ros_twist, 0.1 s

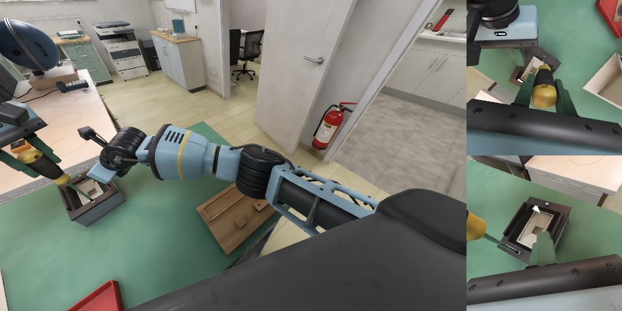R 560 275 119, 32 71 -63, 91 -41 0, 0. L 504 307 238, -1 0 -100, -78 63 1, 33. Base. Head -18 47. Camera 166 -24 500, 65 -21 -73, -31 -95 0

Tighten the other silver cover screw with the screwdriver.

right_twist: {linear: {x: 0.000, y: 0.000, z: 0.000}, angular: {x: 0.00, y: 0.00, z: 0.00}}
right_gripper: {position: 0.000}
left_twist: {linear: {x: -0.006, y: 0.002, z: 0.005}, angular: {x: 0.01, y: -0.01, z: 2.15}}
left_gripper: {position: 0.000}
cmd_vel: {linear: {x: 0.000, y: 0.000}, angular: {z: 0.00}}
head: {pan: 0.00, tilt: 0.00}
